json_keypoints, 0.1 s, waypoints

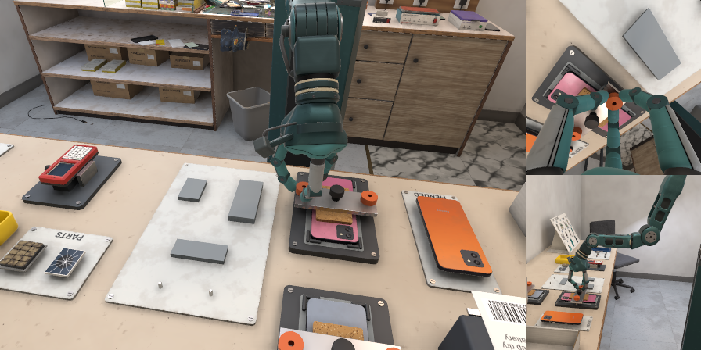R 455 167 853, -7 -4 -100, -85 -51 8, 20, tips 0 -17 151, 16 9 151, -17 10 152. Base. Camera 891 276 1208, -74 -31 -60, -41 91 3
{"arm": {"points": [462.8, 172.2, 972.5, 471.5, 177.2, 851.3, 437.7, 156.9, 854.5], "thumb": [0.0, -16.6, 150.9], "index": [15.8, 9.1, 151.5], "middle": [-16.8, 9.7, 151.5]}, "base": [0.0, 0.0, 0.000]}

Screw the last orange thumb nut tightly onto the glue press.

{"arm": {"points": [463.5, 172.4, 974.6, 465.0, 173.4, 853.9, 443.9, 160.4, 856.1], "thumb": [0.0, -11.0, 148.3], "index": [7.8, 4.1, 147.5], "middle": [-9.8, 4.7, 147.6]}, "base": [-0.2, 0.0, 0.000]}
